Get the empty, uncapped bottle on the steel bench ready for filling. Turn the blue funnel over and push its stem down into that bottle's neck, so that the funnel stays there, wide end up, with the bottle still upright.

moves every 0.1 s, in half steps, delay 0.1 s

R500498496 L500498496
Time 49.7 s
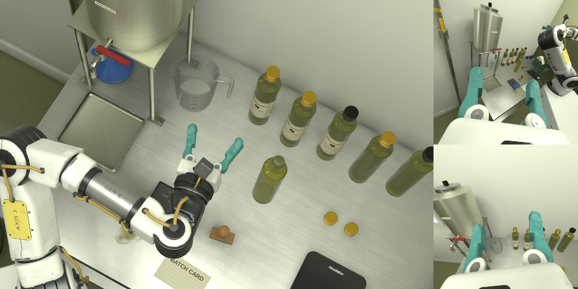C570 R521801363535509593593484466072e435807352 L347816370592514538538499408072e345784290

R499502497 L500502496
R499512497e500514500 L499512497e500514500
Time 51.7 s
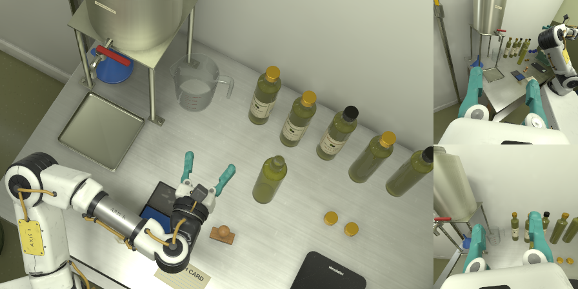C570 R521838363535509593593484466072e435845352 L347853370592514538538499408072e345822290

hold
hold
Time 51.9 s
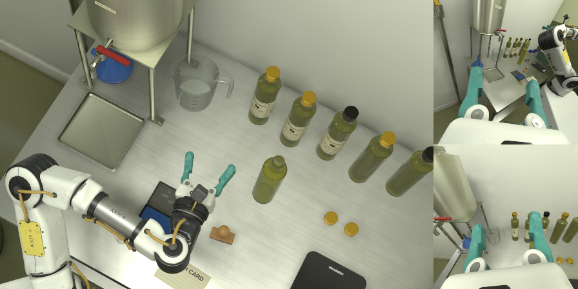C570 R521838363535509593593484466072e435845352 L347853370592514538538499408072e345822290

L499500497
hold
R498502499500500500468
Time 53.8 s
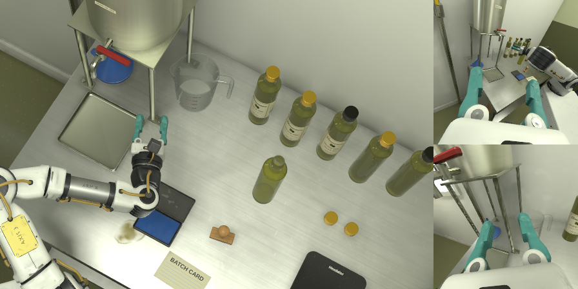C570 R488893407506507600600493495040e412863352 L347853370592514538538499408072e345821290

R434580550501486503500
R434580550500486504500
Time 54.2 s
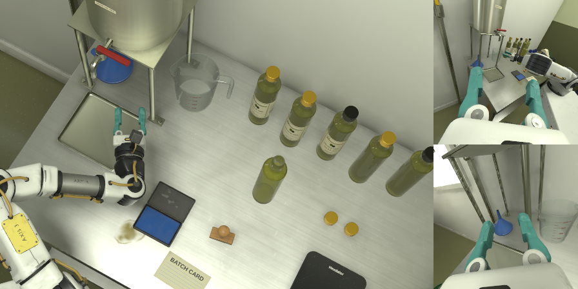C570 R474909418496507600600496505040e408869352 L347853370592514538538499408072e345821290

R451568561500488504500
R463560569501490503500
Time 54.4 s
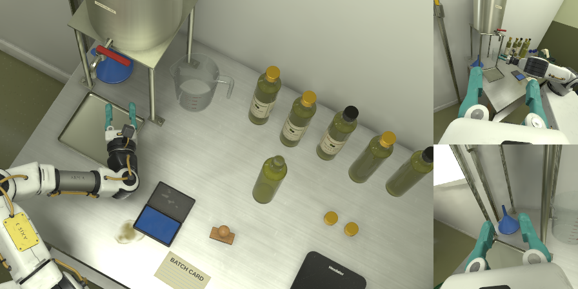C570 R468917424491506599600497509040e408873353 L347853370592514538538499408072e345821290

R473550576501492503500
R479546581499492502500
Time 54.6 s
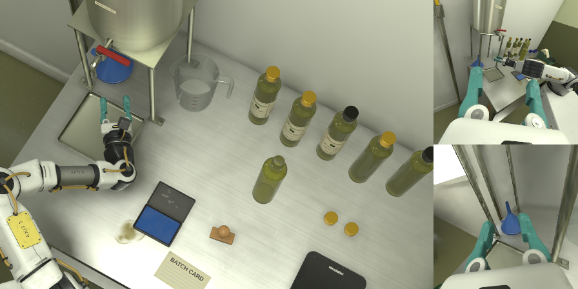C570 R464925434487505599599499513040e410879355 L347853370592514538538499408072e345821290

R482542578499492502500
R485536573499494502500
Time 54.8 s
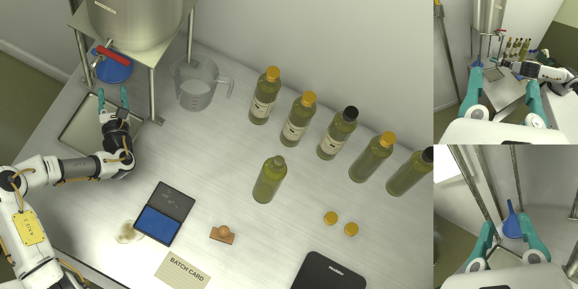C570 R462928441485505599599499515040e412881356 L347853370592514538538499408072e345821290

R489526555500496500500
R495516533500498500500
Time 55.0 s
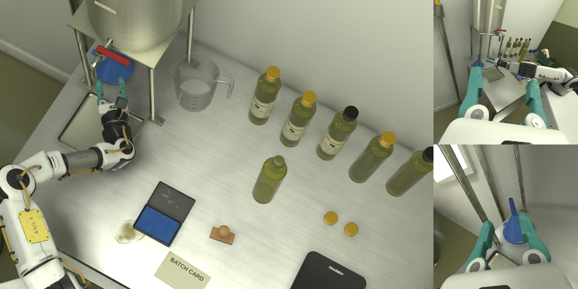C570 R460933448483505598598500517040e415885358 L347853370592514538538499408072e345821290

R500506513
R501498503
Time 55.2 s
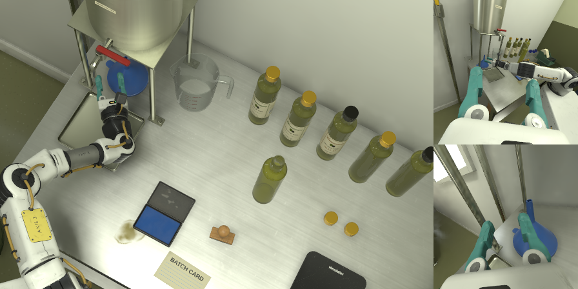C570 R460934451482505598598500518040e417888359 L347853370592514538538499408072e345821290

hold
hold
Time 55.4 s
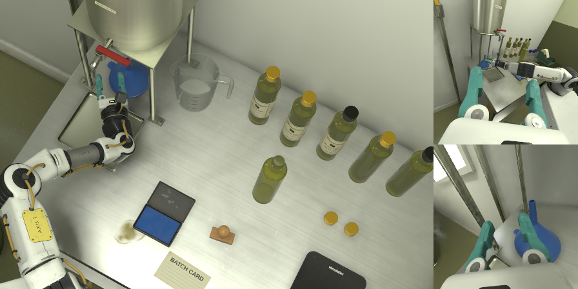C570 R460934451482505598598500518040e418888359 L347853370592514538538499408072e345821290

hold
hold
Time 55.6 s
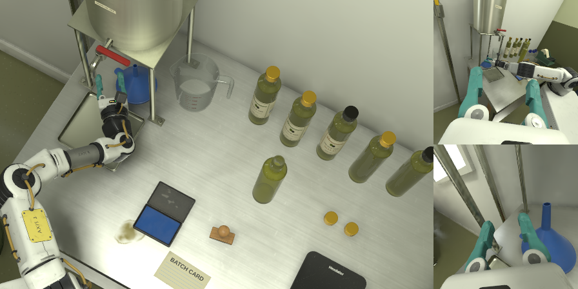C570 R460934451482505598598500518040e418888359 L347853370592514538538499408072e345821290

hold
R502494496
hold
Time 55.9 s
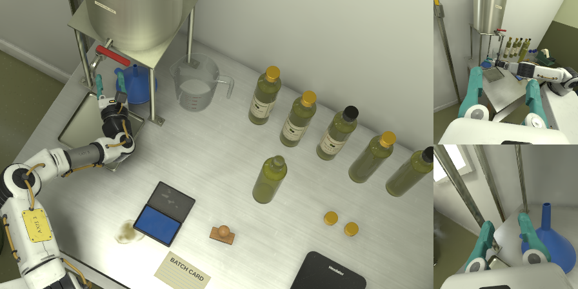C570 R460934451482505598598500518040e418888359 L347853370592514538538499408072e345821290

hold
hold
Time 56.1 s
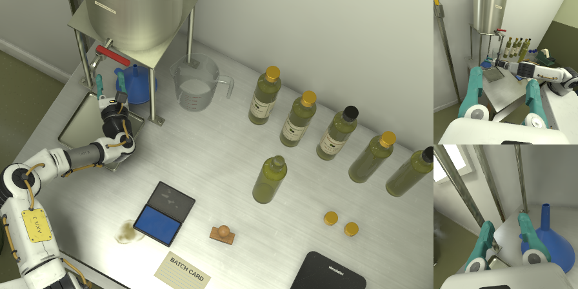C570 R460934451482505598598500518040e417888359 L347853370592514538538499408072e345821290

R505500498500504500504
R511504496500512500500
R520506494500524500500
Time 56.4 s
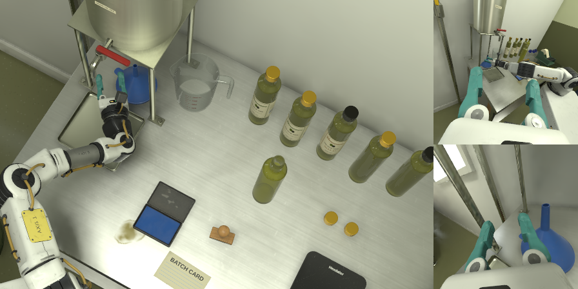C570 R460934451483505598599500517040e417888359 L347853370592514538538499408072e345821290

R528510492502532501500
R536514490500538500500
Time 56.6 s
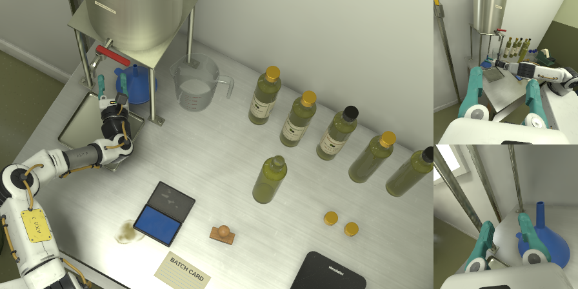C570 R462935451491505599600500509044e416887359 L347853370592514538538499408072e345821290

R537514491500540500500
R537512493500540500500
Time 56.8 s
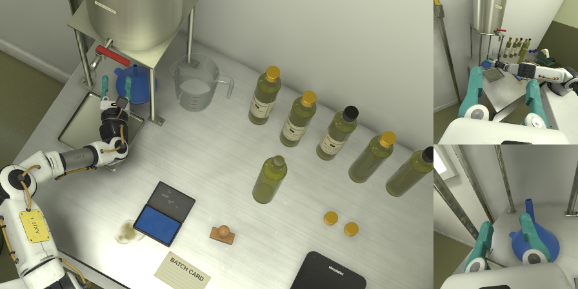C570 R466936450504505600600500496044e415887358 L347853370592514538538499408072e345821290

R534512499500536500500e498502499
R532514513500528500500e513508506
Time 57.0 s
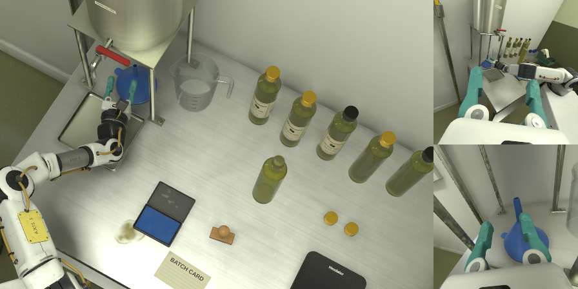C570 R470938450521505598598500479044e414887358 L347853370592514538538499408072e345821290

R528512529500520500500
R527510542
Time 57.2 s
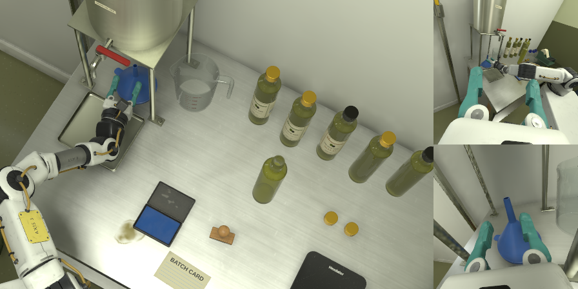C570 R473939451528505596596500472044e415888358 L347853370592514538538499408072e345821290

R522508546500504500478
R517504539
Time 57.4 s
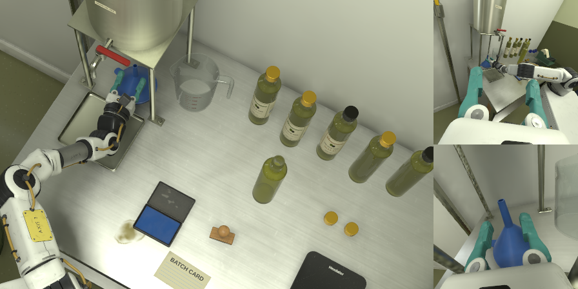C570 R476941457532505595595500468044e420891360 L347853370592514538538499408072e345821290

R510500525
R504498511
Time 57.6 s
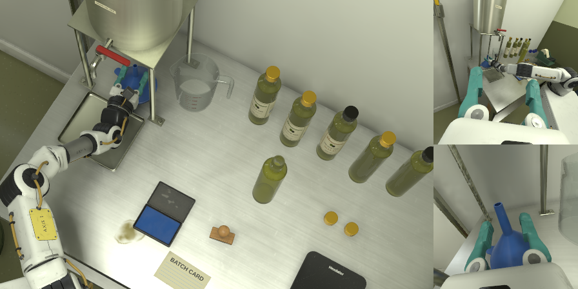C570 R477942461533505594594500467041e423893361 L347853370592514538538499408072e345821290

hold
hold
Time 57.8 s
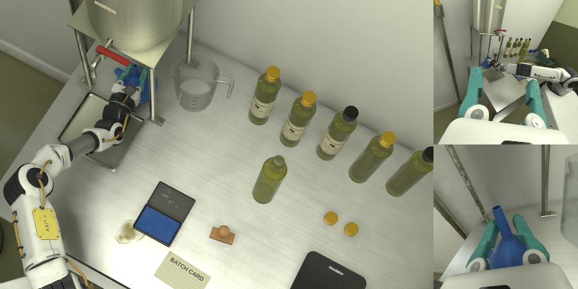C570 R478942462533505594595500467022e423893361 L347853370592514538538499408072e345821290

R499498497500500500478
hold
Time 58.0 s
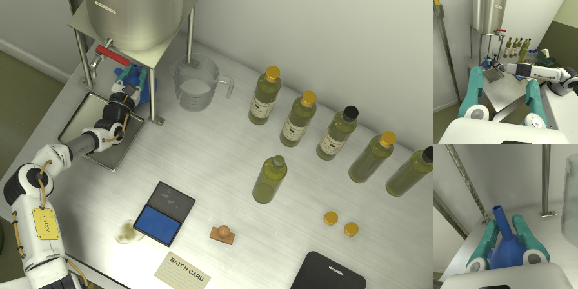C570 R478942462533505594595500467018e423893361 L347853370592514538538499408072e345821290

hold
R501498498
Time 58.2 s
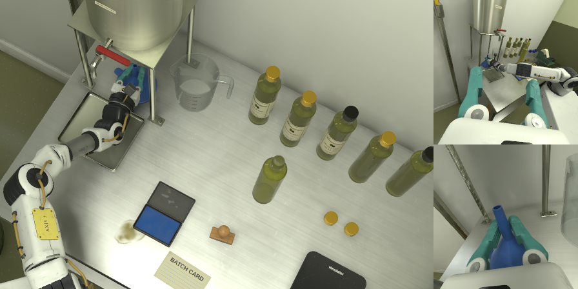C570 R478942462533505594594500467010e423893361 L347853370592514538538499408072e345821290

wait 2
R499488497
R500478496
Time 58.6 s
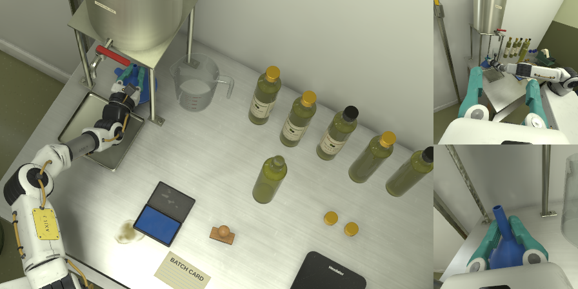C570 R478942462533505594595500467010e423893361 L347853370592514538538499408072e345821290

R495462491
R491452482
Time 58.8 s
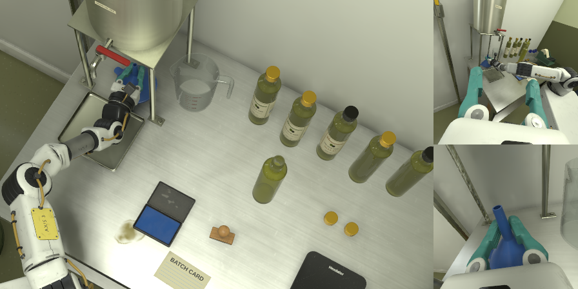C570 R478939462533505594595500467010e422891361 L347853370592514538538499408072e345821290

R483450465
R476458448500502500500
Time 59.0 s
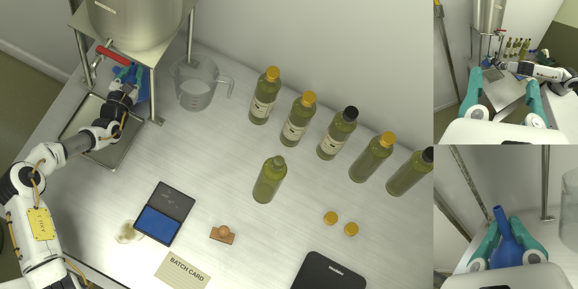C570 R476934459532505594595500467010e420888360 L347853370592514538538499408072e345821290

R466466433501504498500
R463472420501506498500
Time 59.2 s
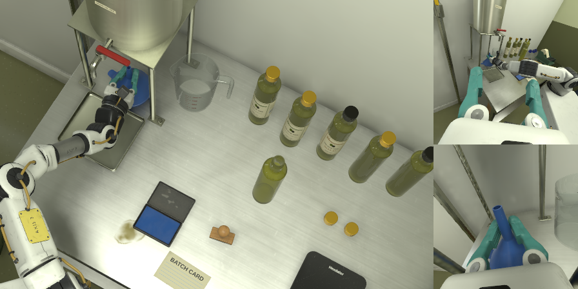C570 R473930454533506594594500467010e415883358 L347853370592514538538499408072e345821290

R464474414
R470476415502504501500e454458458
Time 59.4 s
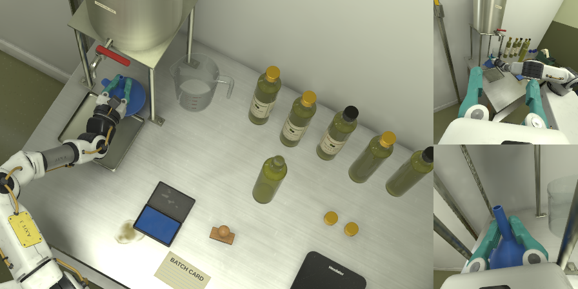C570 R468927443535505594594499465010e405876351 L347853370592514538538499408072e345821290

R478476416502504501500e462458459
R484478422
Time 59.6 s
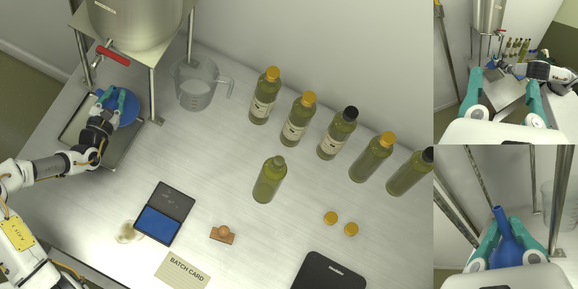C570 R466926436536505593593500464010e403874349 L347853370592514538538499408072e345821290

R490482442
R494488462500502500500
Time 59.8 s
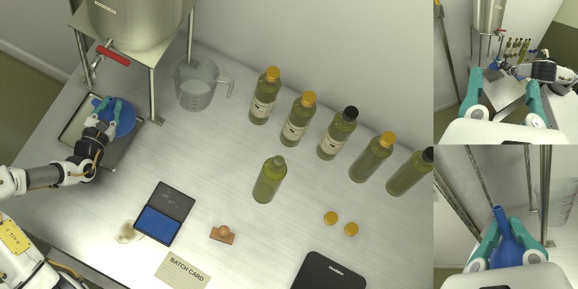C570 R465923428536505593593500464010e400870345 L347853370592514538538499408072e345821290

R500494482
hold
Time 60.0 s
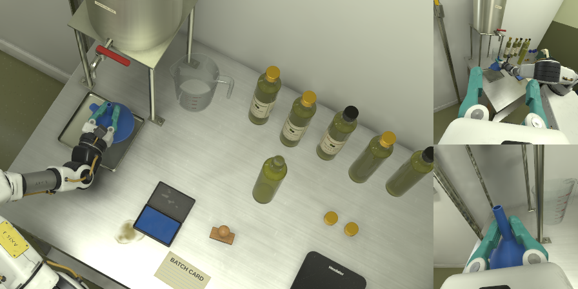C570 R464923425537505593593500463010e398868343 L347853370592514538538499408072e345821290

hold
R501498498
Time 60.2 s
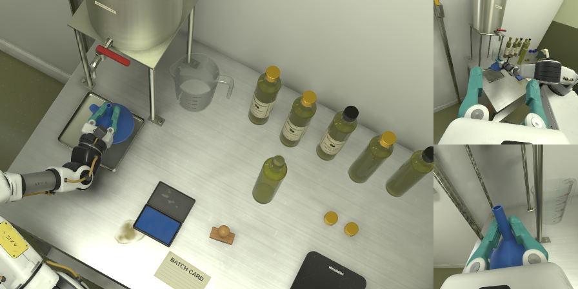C570 R464923425537505593593500463010e398868342 L347853370592514538538499408072e345821290

hold
R504496495501500503500
R509494491504502506500
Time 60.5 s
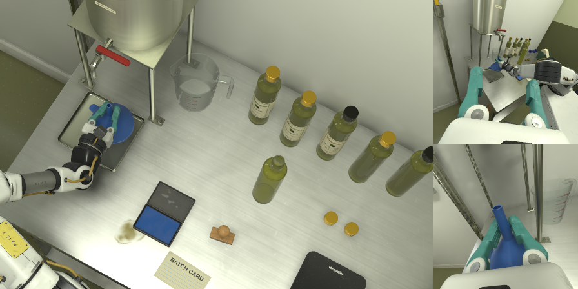C570 R464923425537505593593500463010e398868342 L347853370592514538538499408072e345821290

R518490482508502515500
R528486474513504524500
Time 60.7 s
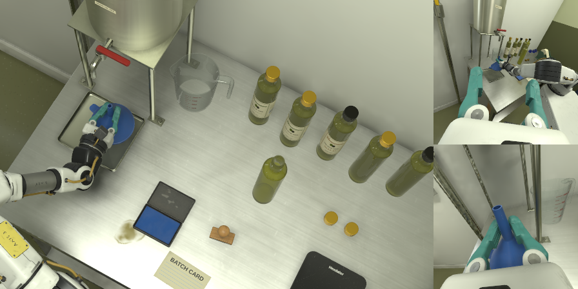C570 R465922425538505593593502462010e398867342 L347853370592514538538499408072e345821290

R537482469516504532500
R541480466517506535500
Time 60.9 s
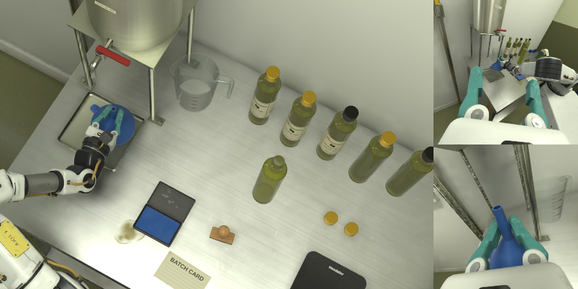C570 R467921422538504592592511462010e399865343 L347853370592514538538499408072e345821290

R540480464518506535500
R541480464518506535500
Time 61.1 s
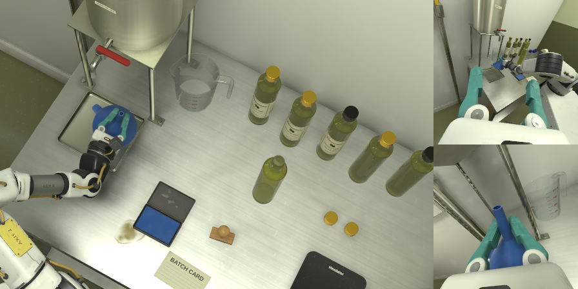C570 R472919419539504592589525461010e402861344 L347853370592514538538499408072e345821290

R542478467518506535500
R542476467518504535500
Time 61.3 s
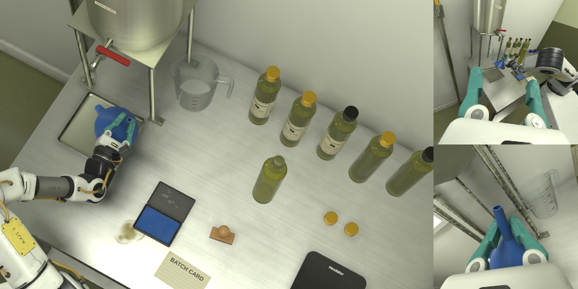C570 R476917415541503591583539461010e405858345 L347853370592514538538499408072e345821290

R545474471518504535500e545462508
R548470474520504536500
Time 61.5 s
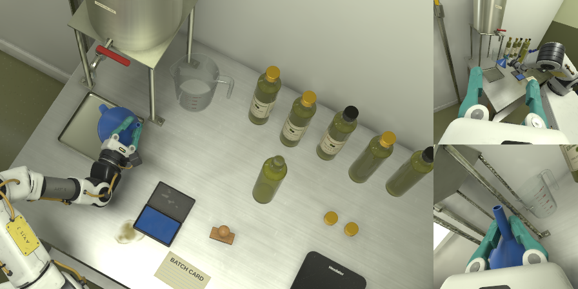C570 R480915412542503591577552463010e409855346 L347853370592514538538499408072e345821290

R548466479521506535500
R548466479519504534500
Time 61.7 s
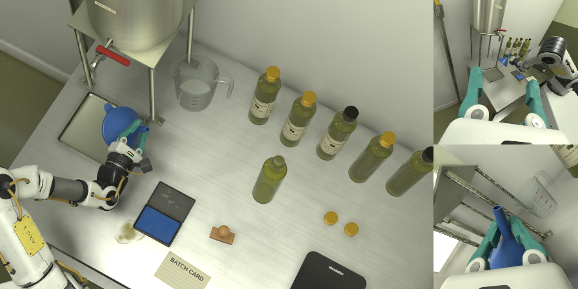C570 R485912409543502590569564466010e414851347 L347853370592514538538499408072e345822290

R548466479519504534500
R549466477521504535500
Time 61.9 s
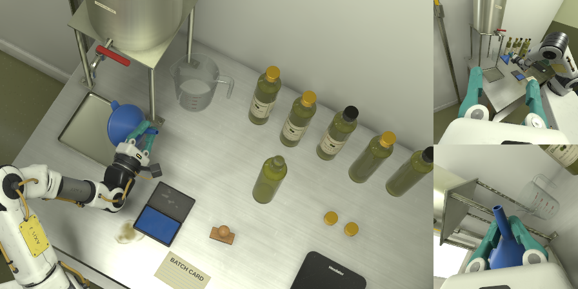C570 R491908407545501589557577471010e421845347 L347853370592514538538499408072e345821290

R549466477521504535500
R549466477520504536500
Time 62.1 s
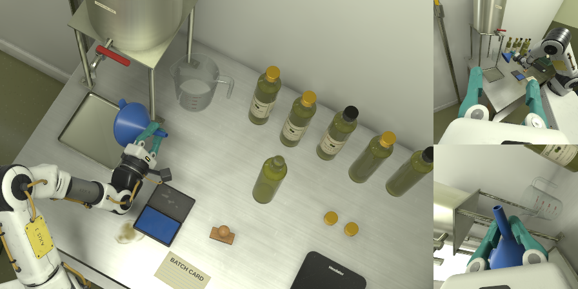C570 R495905405546500589549583474010e423844347 L347853370592514538538499408072e345821290

R548466479518504535500
R548466479519506534500
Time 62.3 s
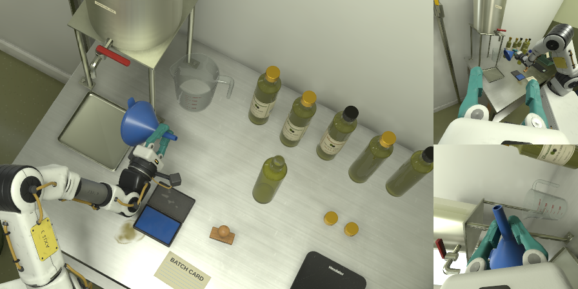C570 R501901403548500588534592482010e431838345 L347853370592514538538499408072e345821290

R548468479521506535500
R549468477521504535500
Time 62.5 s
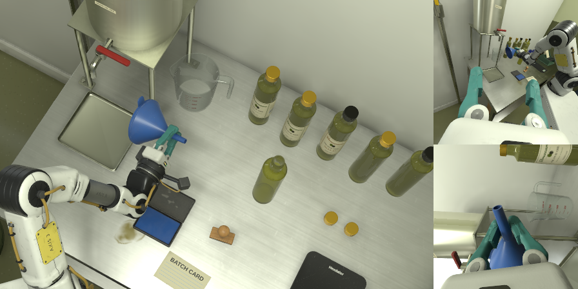C570 R505898401549500587525596486010e433837344 L347853370592514538538499408072e345821290

R546468478521504535500
R544470477522504533500
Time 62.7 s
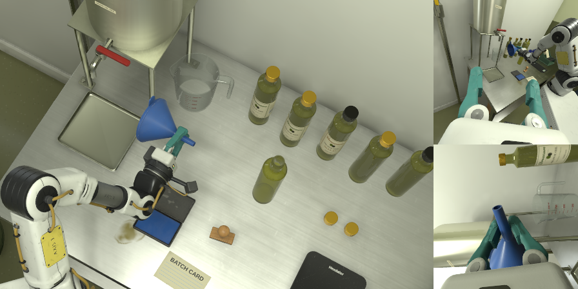C570 R510895399550500586512599493010e437834342 L347853370592514538538499408072e345822290

R543470479522502533500
R543472479525502532500
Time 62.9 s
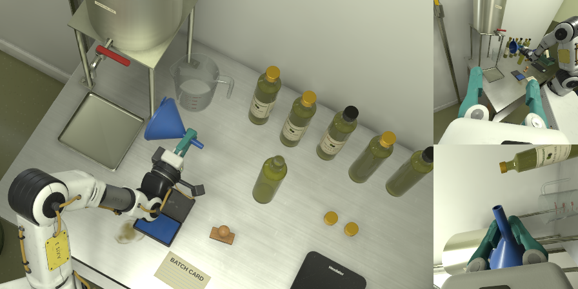C570 R516892397552499586497600503010e443830338 L347853370592514538538499408072e345822290

R542472478525504532500
R542472478524504534500
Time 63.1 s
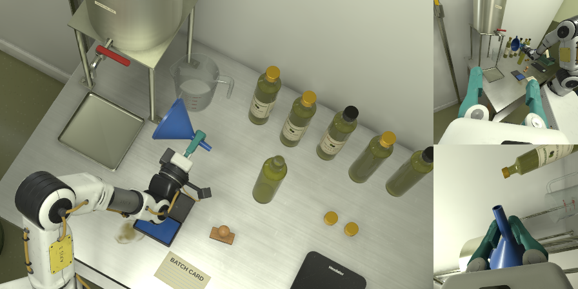C570 R521889395553498585485598512010e446829336 L347853370592514538538499408072e345822290

R542472478522502533500
R542474478523502531500
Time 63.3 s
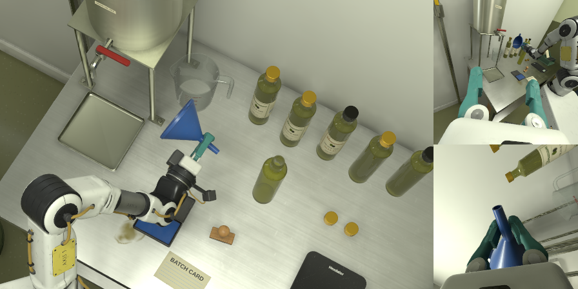C570 R525886393554497584474594520010e449827334 L347853370592514538538499408072e345822290

R542474478525504532500
R542472478525504532500
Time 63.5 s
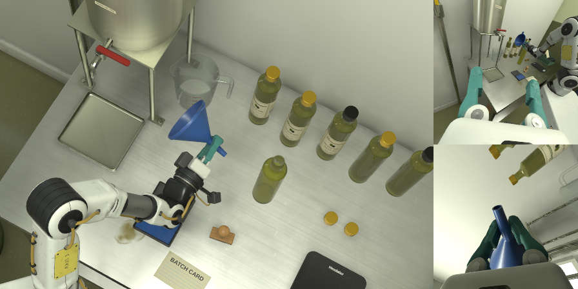C570 R528884391555497584466590526010e450827333 L347853370592514538538499408072e345822290

R543472476524502534500
R543472476524502534500
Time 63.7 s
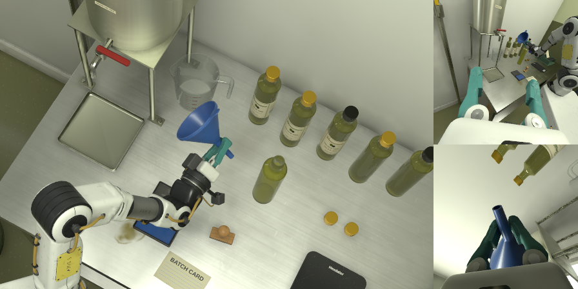C570 R533882389556496583456583534010e453826331 L347853370592514538538499408072e345822290

R543474476525504532500
R542474478523504531500
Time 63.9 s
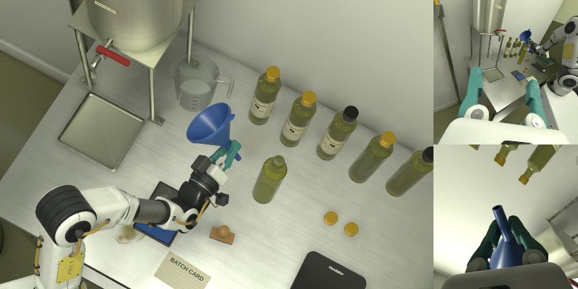C570 R538879387557496582446574541010e455825329 L347853370592514538538499408072e345822290

R541476480523502531500
R543478481524502534500
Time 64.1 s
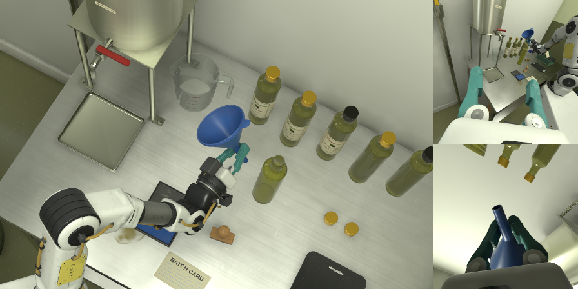C570 R542876385559495581439563548010e457825328 L347853370592514538538499408072e345822290

R545488486525502532500
R548500492525504532500
